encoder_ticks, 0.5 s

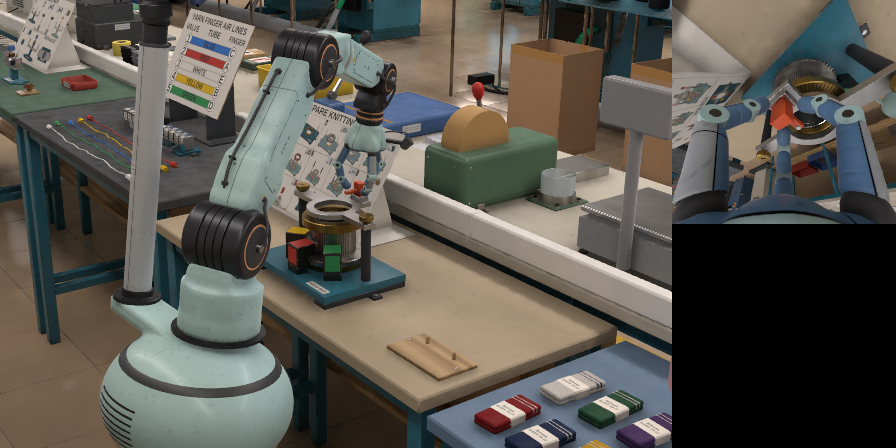R joints -27 32 74 3 68 -168, 492 282 198, -8 10 -99, -97 -22 5, 38, tips 0 -27 146, 23 13 146, -25 14 146. Torso joints 260. Base. Camera -888 -1428 937, 57 74 -35, 79 -61 0
1743,2406,2890,2087,2825,142,38,0,-27,146,23,13,146,-25,14,146,260,0,0,2048

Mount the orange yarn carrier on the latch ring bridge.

1742,2397,2876,2087,2847,145,42,0,-29,146,25,14,147,-25,15,146,260,0,0,2048
